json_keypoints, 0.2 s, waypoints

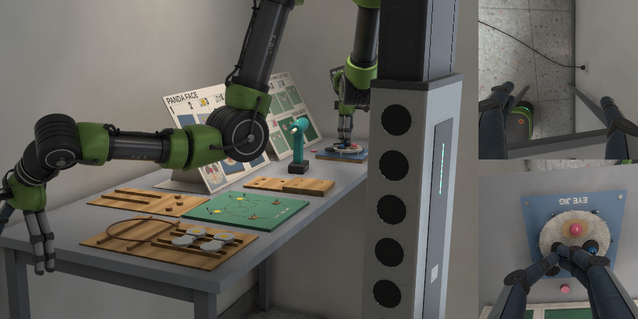R 368 -717 58, 0 0 -100, -15 99 0, 0, tips 0 -7 145, 12 7 147, -12 7 147. L 391 646 67, 12 12 -99, 99 -1 12, 126, tips 0 75 145, 12 -74 147, -12 -74 147. Base. Camera -563 1332 495, 55 -81 -23, -83 -56 0
{"right": {"points": [368.9, -716.9, 177.8, 370.0, -727.0, 57.9, 367.0, -707.2, 57.8], "thumb": [0.0, -7.1, 144.8], "index": [11.5, 7.0, 147.1], "middle": [-11.5, 7.2, 146.6]}, "left": {"points": [376.4, 631.0, 185.6, 463.3, 644.7, 76.1, 318.2, 646.6, 58.7], "thumb": [0.0, 75.2, 145.4], "index": [11.5, -74.1, 146.5], "middle": [-11.5, -74.1, 146.5]}, "base": [0.0, 0.0, 0.000]}

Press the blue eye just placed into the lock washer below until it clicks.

{"right": {"points": [368.9, -717.5, 176.2, 370.1, -727.7, 56.2, 367.0, -707.9, 56.2], "thumb": [0.0, -3.0, 143.2], "index": [11.5, 1.7, 144.9], "middle": [-11.5, 3.0, 144.8]}, "left": {"points": [376.4, 631.1, 185.5, 463.4, 644.7, 76.0, 318.4, 646.7, 58.5]}, "base": [-0.1, -0.2, 0.000]}
